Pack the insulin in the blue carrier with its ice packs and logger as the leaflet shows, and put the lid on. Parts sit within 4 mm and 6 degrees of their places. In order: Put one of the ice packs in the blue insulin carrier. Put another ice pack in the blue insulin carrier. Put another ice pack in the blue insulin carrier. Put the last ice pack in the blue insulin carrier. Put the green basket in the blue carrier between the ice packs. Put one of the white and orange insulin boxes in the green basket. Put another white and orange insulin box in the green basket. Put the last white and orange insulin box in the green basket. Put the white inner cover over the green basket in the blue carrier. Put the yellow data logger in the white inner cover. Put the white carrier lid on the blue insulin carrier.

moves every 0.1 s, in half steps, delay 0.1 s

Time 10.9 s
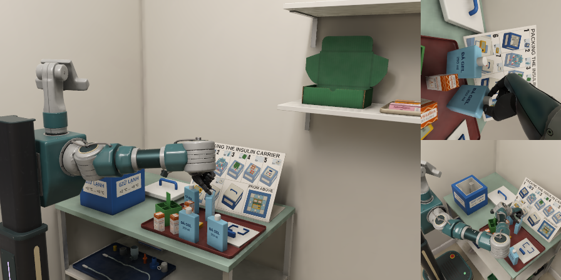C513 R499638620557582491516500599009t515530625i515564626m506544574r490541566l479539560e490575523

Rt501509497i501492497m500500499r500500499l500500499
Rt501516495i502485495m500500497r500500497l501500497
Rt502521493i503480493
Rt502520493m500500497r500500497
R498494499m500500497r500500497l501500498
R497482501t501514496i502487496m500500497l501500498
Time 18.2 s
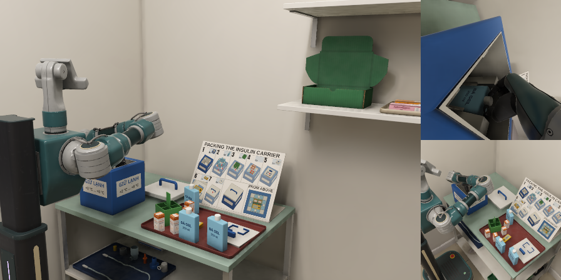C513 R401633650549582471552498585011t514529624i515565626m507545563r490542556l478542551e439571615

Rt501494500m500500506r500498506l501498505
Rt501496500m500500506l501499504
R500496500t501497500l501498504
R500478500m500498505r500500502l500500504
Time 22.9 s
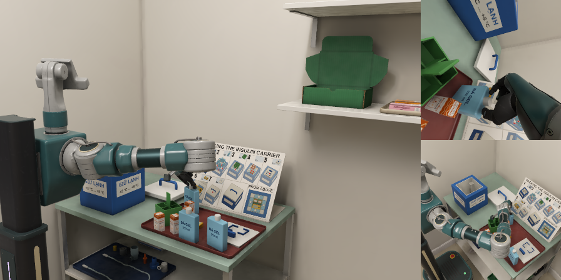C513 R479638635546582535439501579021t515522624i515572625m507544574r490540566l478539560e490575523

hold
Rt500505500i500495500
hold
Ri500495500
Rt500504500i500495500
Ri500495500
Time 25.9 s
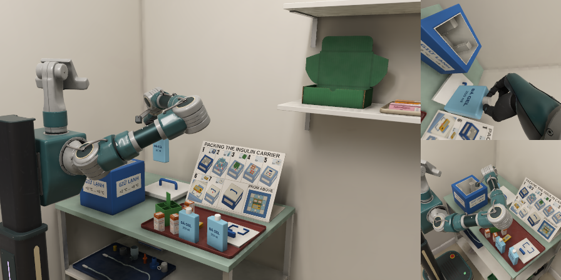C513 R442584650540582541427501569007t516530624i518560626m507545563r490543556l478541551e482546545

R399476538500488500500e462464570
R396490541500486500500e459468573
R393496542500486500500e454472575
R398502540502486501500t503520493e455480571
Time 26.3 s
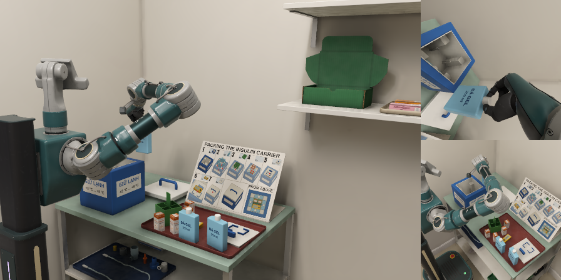C513 R422578659536582545422501562007t516530624i518560626m507545563r490543556l478541551e474537559

R406512536502488501500e457488566
R423524527500490500500e465496556
R443532519500492500500e473502544
R462532513
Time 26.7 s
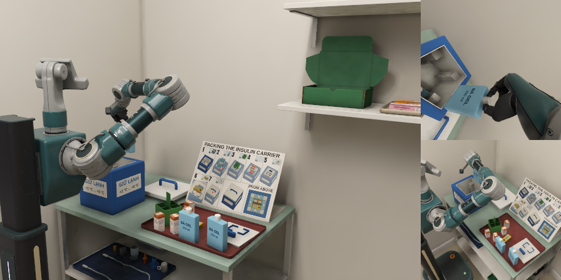C513 R402581667532582547417501555007t517530624i518560626m507545563r490543556l478541551e464533573

R474526508
R482516504502498501500
R489510503
R494506500
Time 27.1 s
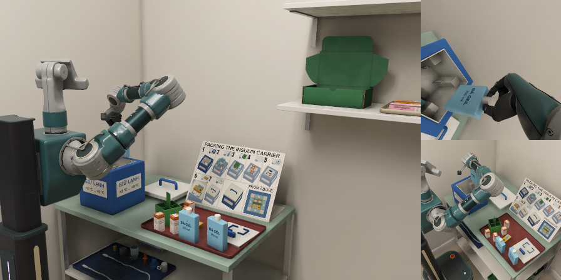C513 R397586669531582549415500553007t517530624i518560626m507545563r490543556l478541551e461534578

hold
R496498499
hold
hold
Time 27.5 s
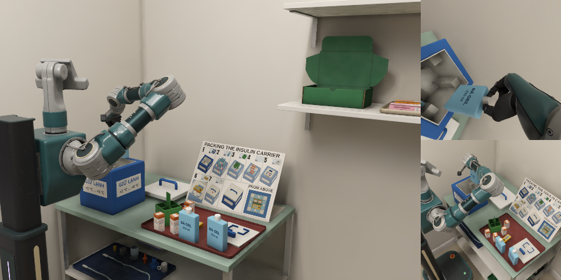C513 R396588669531582549415500553007t517530624i518560626m507545563r490543556l478541551e461534578

R496498499t503520493i501480492
hold
hold
R498514499
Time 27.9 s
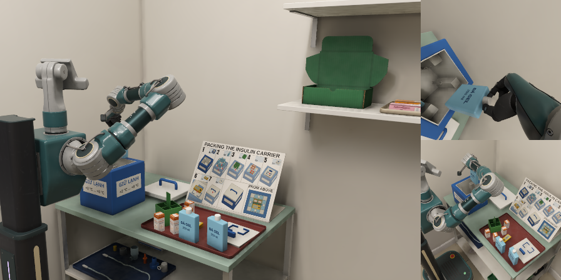C513 R396587669531582549415500553007t518530624i516560626m507545562r490543556l478541551e461534578

R499530502501500503500
R499550502
R499562502t499520493e505520516
R496570499e504522520
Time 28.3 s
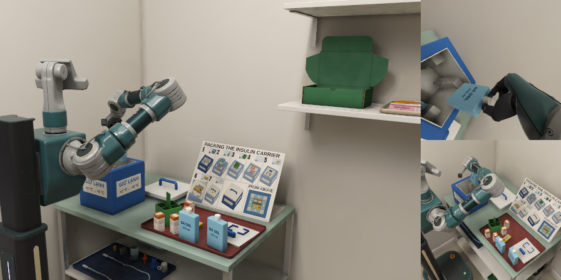C513 R397593670530582549415499553007t519530624i515560626m507545562r490543556l478541551e463537580

R496570499e505530523
R497570497e509538524
R497584497t499522493e509548528
R494604504e509558537
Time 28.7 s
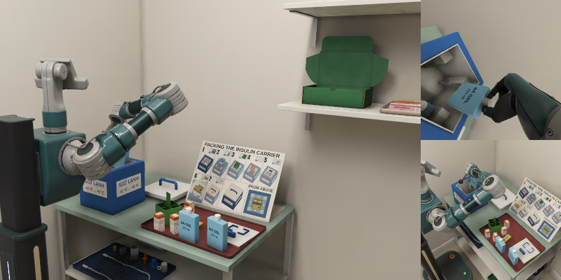C513 R397603669529580552415497553011t517524625i517554623m507545562r490543556l478541551e464541583

R485612506i501494498e511564537
R489600503e511562531
R498502506500500500500t495528494i500501501m500500501r500500501 B500500500
Rt495521496i499506503m500500502r500499502l500500501
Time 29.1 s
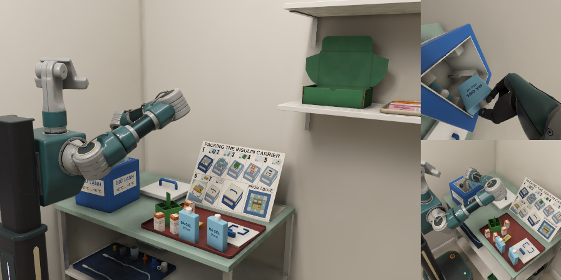C513 R397610670530580552416496554013t521518626i518547621m507545562r490543556l478541551e465546586

Rt497517497m500499504r500499503l501499502
Rt503507499i499501501m500499504r500499503l501499503
Rt505507499m500499504r500499503
R499504497l500500502
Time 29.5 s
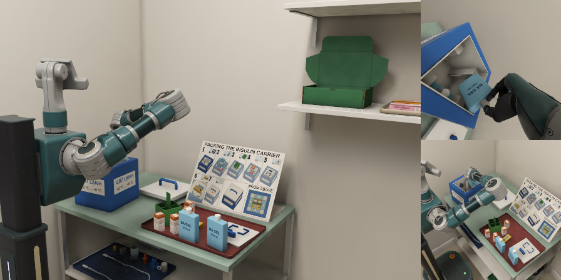C513 R397610671529580553415495553004t513529624i517552623m507544566r490542558l479540553e465546586

R499502497i500499499r500500502
hold
hold
hold
hold
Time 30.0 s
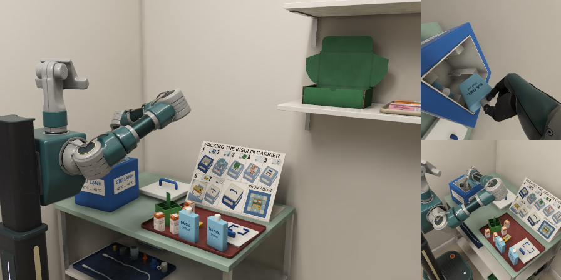C513 R397610671529580553415495553003t514530624i517553623m507544569r490542561l478540555e466546585

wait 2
Rt502503500i500499500
Rt500499500i500499500
Ri500501500
Rt501498500i500502500
Rt501498500i500503500
Rt501497500i499504500
R498502499t502491500i499514502m500500502r500500502l500500501
Rt501491500i498520502r500499503l500499503
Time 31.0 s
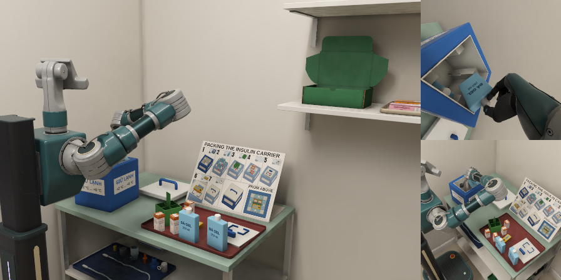C513 R397610670529580553415495553006t513528624i517555623m507544569r490542561l478540555e466546585

Rt501495500i498523502m499500502r500499503
Ri498524502m499500502r500499503l501499503
Ri499520501m500500502
Rt500501500i499516501m500500502
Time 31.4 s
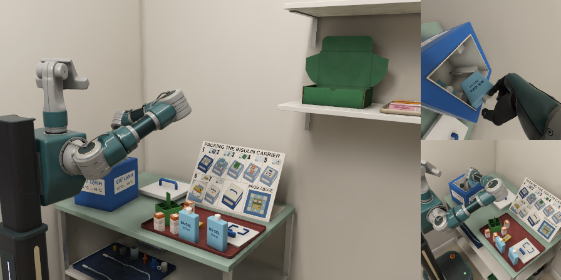C513 R398610670529580553416495554021t515520624i515570624m506544571r490540565l478539558e466546585

R496498499i500513501m500500502
R504488495i500510501m500500502
R511484493502498507500i500508501
R515484492509496518500i501502501
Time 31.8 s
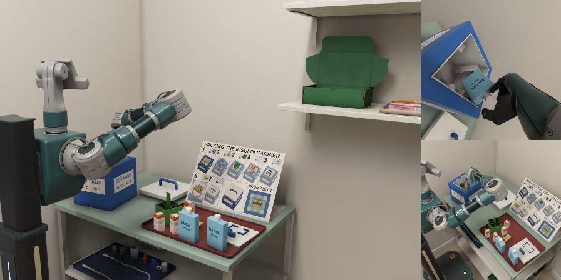C513 R398609670529580553416495553026t515521624i514581625m506544574r490540566l479539559e466546584

R518488491514494528500i500491500
R517494493516492533500i500488500
R512500496516492535500
R509502497516492535500
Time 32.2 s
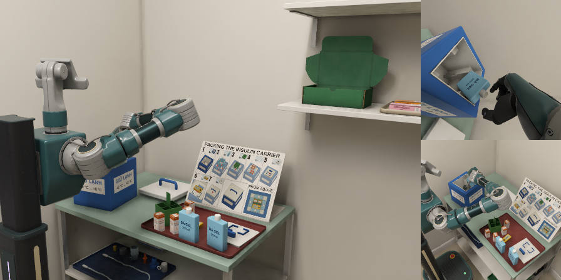C513 R401607669516579559416480550025t515521624i515580626m506544574r490540566l479539559e476555576

R508502496516490535500i500498500
R509502497516490535500
R509502497513492530500
R507502498511494525500
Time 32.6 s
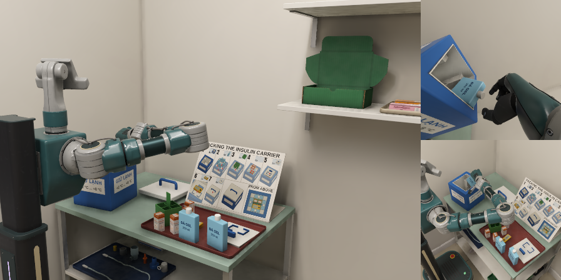C513 R403606669490572569423451540022t515521624i515573626m506544574r490540566l479539559e485574569

R503500499507496517500
R500500500505498510500
R498500499503500505500
R498502499501500503500
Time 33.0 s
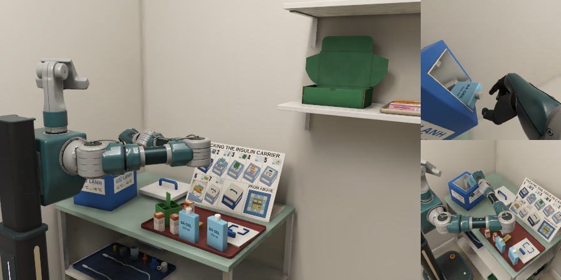C513 R404606668478565572429439534022t515522624i515573626m506544574r490540566l479539559e487584565

hold
hold
hold
hold
R489500507501496498500
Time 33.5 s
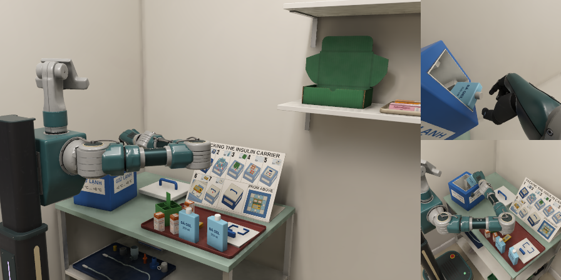C513 R404607668477565573430438534022t515522624i515573626m506544574r490540566l479539559e487585565

R480502515503494499500
R475504517503494499500
R478508516503494499500
R479510512
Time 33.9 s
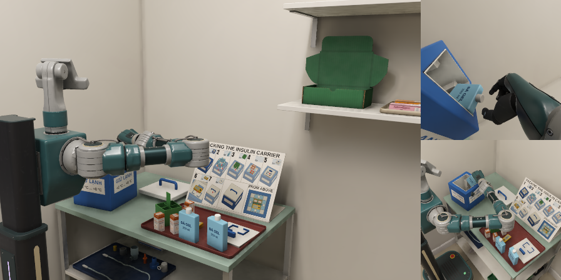C513 R401607671475564573428438530022t515522624i515573626m506544574r490540566l479539559e486585569

R482514509500498500500
R484516505
R486514504
R489512503
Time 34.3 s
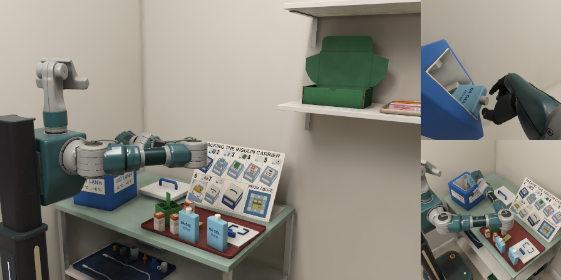C513 R398610673474564572427438529022t515522624i515573626m506544574r490540566l479539559e484587572

R491508501
R494504500
hold
hold
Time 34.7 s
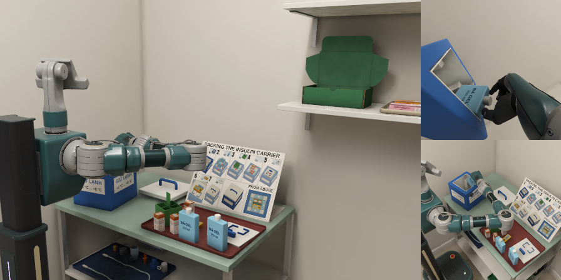C513 R397611674474564572427438529022t515522624i515573626m506544574r490540566l479539559e484590573

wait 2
Rt500504500i500493500
hold
Rt500504500i500493500
Rt500504500i501493500
Rt500504500i501493500
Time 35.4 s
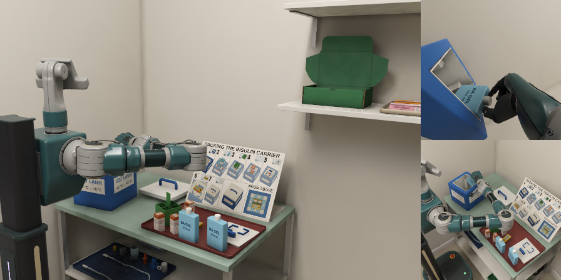C513 R397611674474564572427438529014t515525624i515566626m506544574r490540566l479539559e484590573

Rt500504500i501493500
Rt500505500i500498499
Rt500501500i500495499
Rt501508498i502488497m500500499r500500499l500500499
Rt501515496i503481494m500500497r500500497l500500497
Rt502520493i504477491
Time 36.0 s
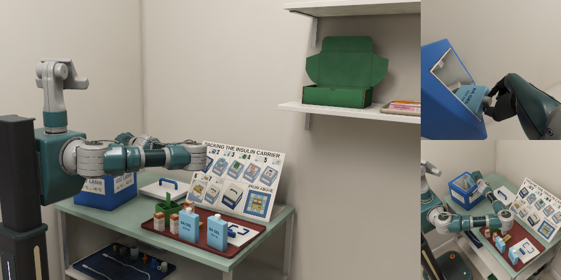C513 R397611674474564572427438529009t515529625i515562626m506544574r490540566l479539559e484590573

Rm500500497r500500497
R494496500499500496500t502521493i504476491m500500497r500500497l501501498
R489490501497500491500m500500497l501501498
R484484503494500485500m500500497r500500497l501501498
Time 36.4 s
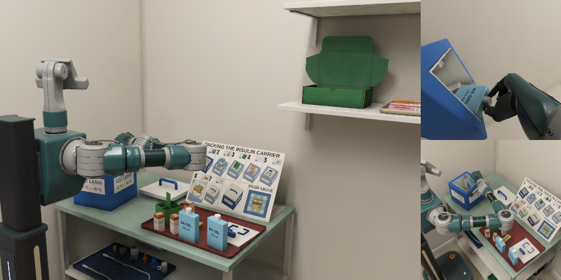C513 R397611674475564572427438529007t515530624i516560626m507544570r490540562l479539556e484589574

R480480504491500482500t500521493i501478491m500500497r500500497l500500498
R477478507491500478500
R477476507491500476500m500500497r500501497l500500498
R476478509490500473500
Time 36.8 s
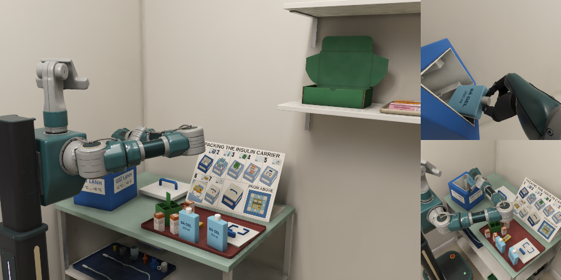C513 R394608675483570569420449532008t517529625i522559626m507544567r490540559l479540553e481574578

R476476509490500473500t501522493m500500497l500501498
R474476508488500473500
R475478506488500473500t502522493i497478491m500501498r499501499l500501499
R477478507490500473500
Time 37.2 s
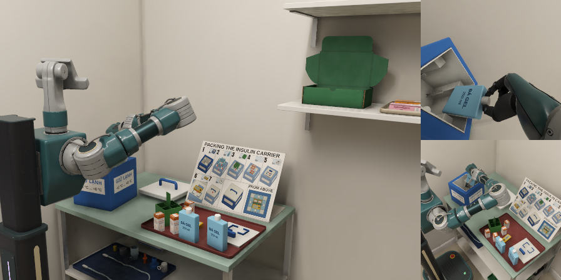C513 R390604677496577563413467535008t516529625i523559626m507544563r491541557l479541551e469548583

R477478507490500473500e334350493
R479478506492500474500t503522492i498478490r500502500e310368487
R481482506491500476500e317406485
R485484508492502478500
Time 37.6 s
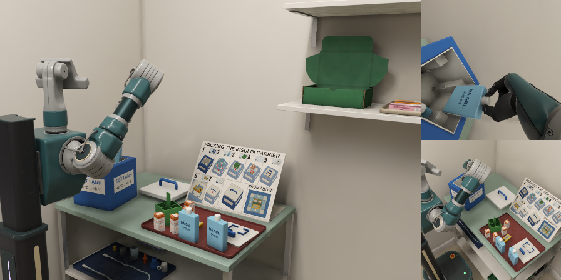C513 R386600678510581557408486537008t516529625i520559627m507545562r490542556l478541551e437519583

R486490504494502481500t504522493i503480492
R489494501496500488500
R496496499497500495500
R501498498
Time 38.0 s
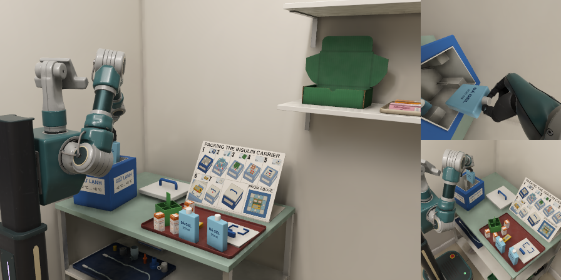C513 R384598679521582554408499538008t518528624i516559626m507545562r490543556l478541551e411511581

hold
Rt500522493
hold
hold
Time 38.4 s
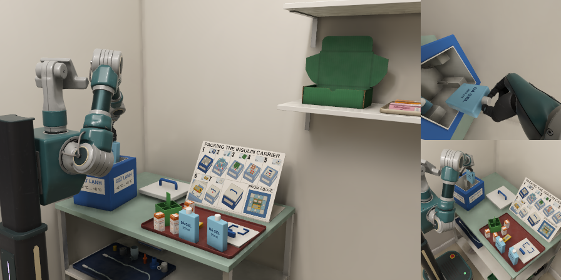C513 R385598679522582553408500538008t519528624i516559626m507545562r490543556l478541551e410511580

R498498499499496497500e503504503
R498500499497492495500
R498500499498490493500t499522493
R496500499499490491500
